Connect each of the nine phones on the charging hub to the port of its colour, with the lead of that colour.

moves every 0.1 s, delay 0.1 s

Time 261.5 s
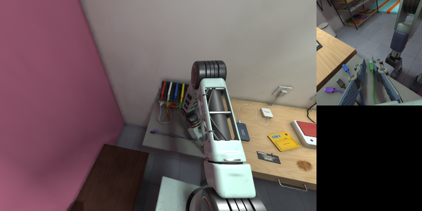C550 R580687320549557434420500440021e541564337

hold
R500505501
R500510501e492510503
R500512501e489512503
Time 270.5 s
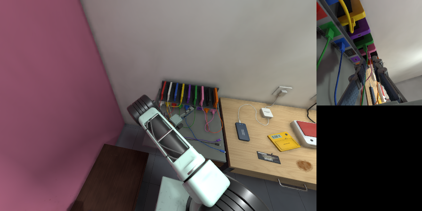C550 R559676388578498563505401491020e488593324

R500487481513512507500
R504489479514512507500
R509494479514512507500
R512497480513512507500
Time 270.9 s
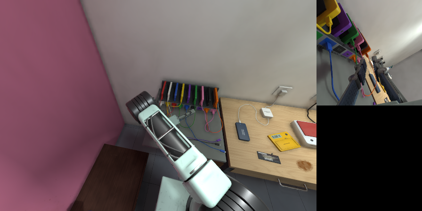C550 R558671379588496547512406470020e488588324

R514500480513512507500
R515502480513511507500
R516503481513511507500
R516503481513512507500
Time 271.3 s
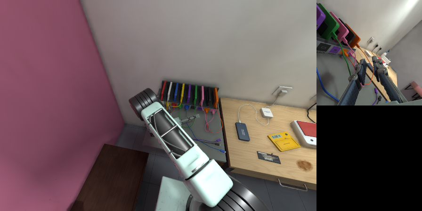C550 R565670369596499529515417446020e492586326

R516503482512512507500
R516503481512512507500
R517503480513512507500
R516503480513511507500
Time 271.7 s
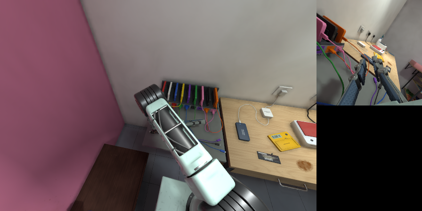C550 R572672361599506512512431429020e497583329

R516502481513511507500
R517503480513512507500e518485507
R517503480513512507500
R517503480512511507500
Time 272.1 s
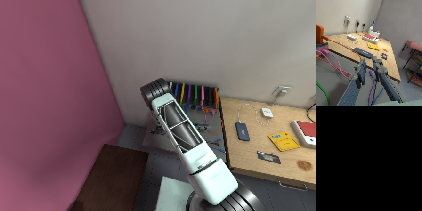C550 R578673353599514498506446416019e502578331

R516503480513511507500
R517503479513512508500
R517503480513512508500
R517503479513512507500
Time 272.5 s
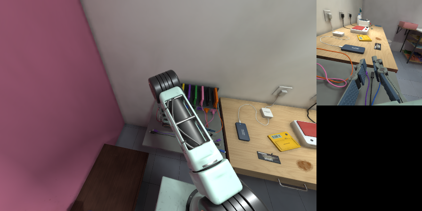C550 R587674343595528484494466406020e510569332

R517504479513511507500
R517506480513511507500
R516508481512512507500
R513512483512511508500
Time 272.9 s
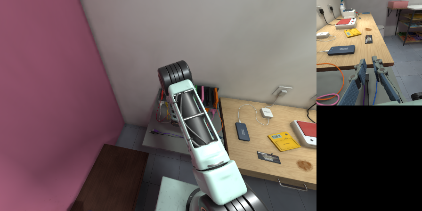C550 R593676335588540476482482403019e515563333

R510515487512510507500
R508517491510509506500
R504517495507507504500e499505502
R502515498506505503500e490509501
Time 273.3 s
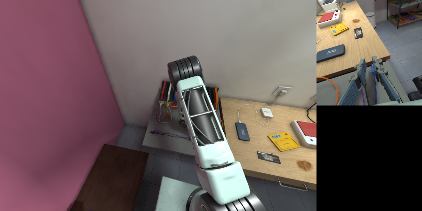C550 R598683329579554471468496405020e522560333

R500509501
R500503500
hold
hold
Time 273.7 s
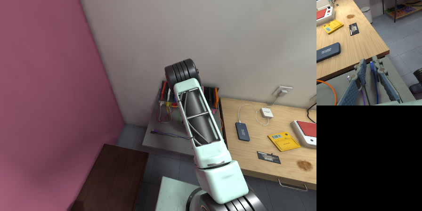C550 R598687328576557470464500407019e520563334

R498508500e492509501
R498517499e485519502
R498517499500499500500e487521502
R499514499e490515501
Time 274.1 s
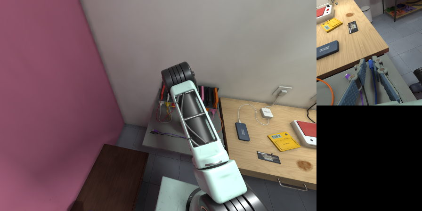C550 R598691328577557470464500407019e516570334

R500508500e496509501
Re498503500
hold
hold
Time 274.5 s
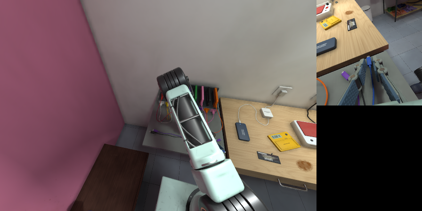C550 R598694328577557471465500406020e514572335

R500502501501500501490
R500502501501500501490
R500502501500500500490
R500502501500500500488
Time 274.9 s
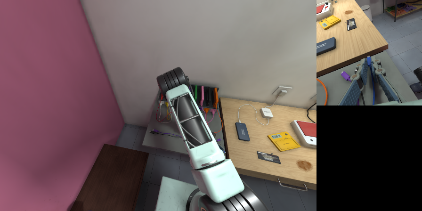C550 R598694327577557471464500407012e514572335

hold
hold
R500501501
hold
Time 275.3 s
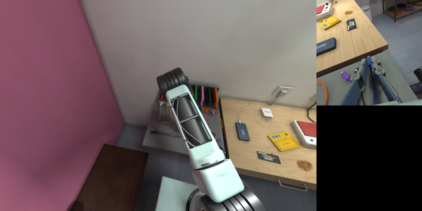C550 R598694327577557470464500407011e514572335

R499499502e494500498
R494491506499499500500e486495494
R488481508497497498500e482491491
R483474510494494496500e477490488
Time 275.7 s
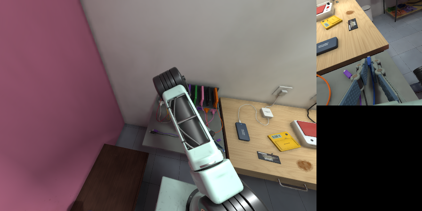C550 R595690329578556471466498406011e509570332

R480472512490492494500e476491487
R476472513488490493500
R475472513487489493500
R472475514487489492500
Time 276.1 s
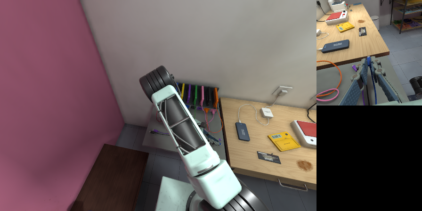C550 R585677335586544475480485403011e499566326

R469479515487489492500
R466484514487489492500
R464488513488489493500
R463491513488489493500
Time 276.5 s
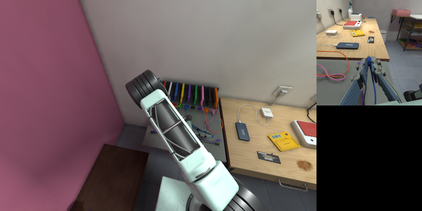C550 R572670341593532482492470405011e492567322

R463492513487489492500
R464493513488490492500e485513492
R463494513488489493500
R464493513487489493500
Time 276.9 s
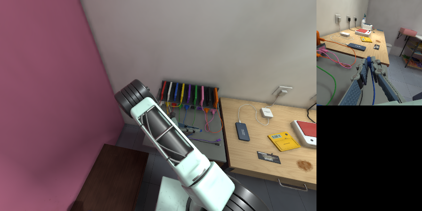C550 R554667347598518495504451413011e482573316

R464493513487489493500
R465493514488489493500
R467492516488489493500
R469492519488489493500
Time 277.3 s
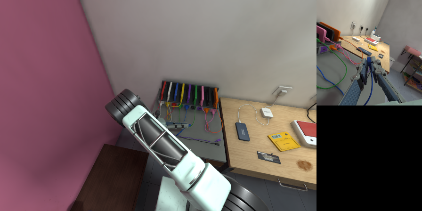C550 R540664353599509507511436424011e477577313

R470492522488489493500
R473492525488489492500
R477491528488489492500
R479491530488489493500
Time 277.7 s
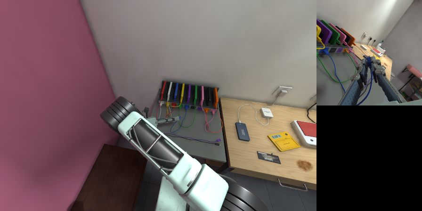C550 R526659365597500524514420442011e473582309

R482492531487488494500
R487495534487488493500
R491497536488488493500
R499500537488489493500
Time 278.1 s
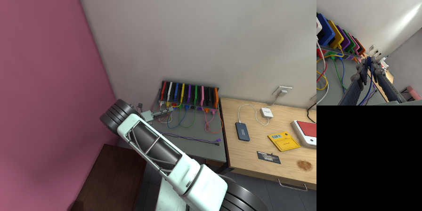C550 R520657378592496539514410459011e472583309

R505503537488489493500e508503509
R510507537488488493500
R513512535487488494500
R513519529487489494500
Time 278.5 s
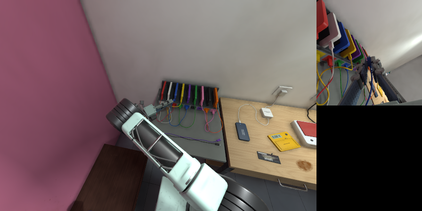C550 R522659394584495554509403478011e475586312

R512526524488489494500
R509532516489490494500
R505533509491491495500
R503527507495494497500
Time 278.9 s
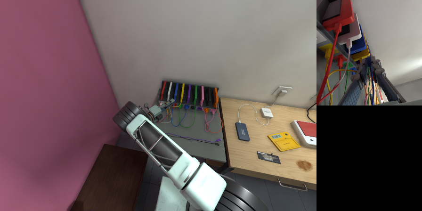C550 R527672403574499568500400497011e478595315

R503519508497497499500
R502510506
hold
hold
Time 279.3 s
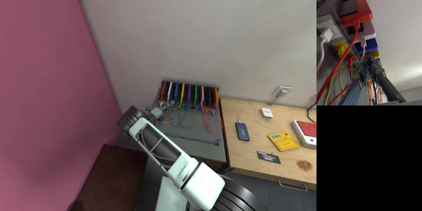C550 R528678406572500569500400500011e479600316

hold
R501500506499501500500
R503500511
R503501511
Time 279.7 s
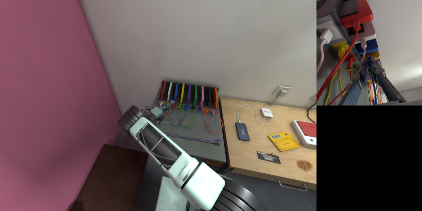C550 R528678408573500569500400501011e480600316

R502500508500500500500
R501499506
R501500504
R500500504
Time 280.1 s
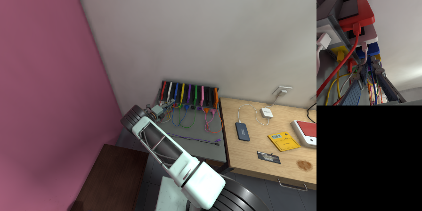C550 R529678411573501569500400501011e482601318

R500500504
R501500505
R501500507
R501500508500499500500
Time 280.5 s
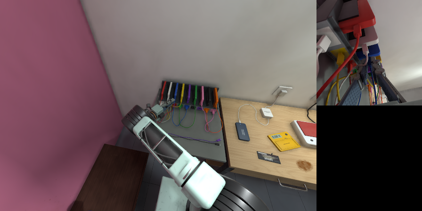C550 R529678412573501569500400501011e482602319

R501500508500498500500
R500500508
hold
hold
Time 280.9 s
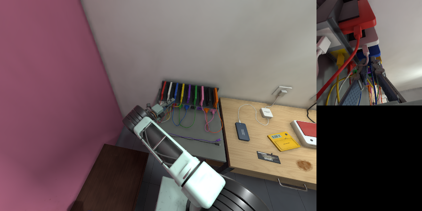C550 R529678413573500569499400501011e483603319

hold
R500500506500499500510
R500500503500499500508
R501500499500500500500
R499498497
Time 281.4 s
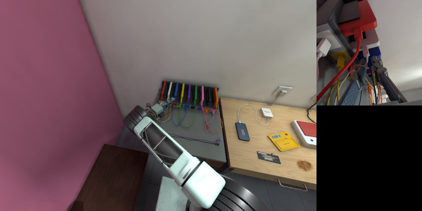C550 R529678413573500569499400502020e483603319

R493497494
R487493491
R486481487
R489469484501501501500
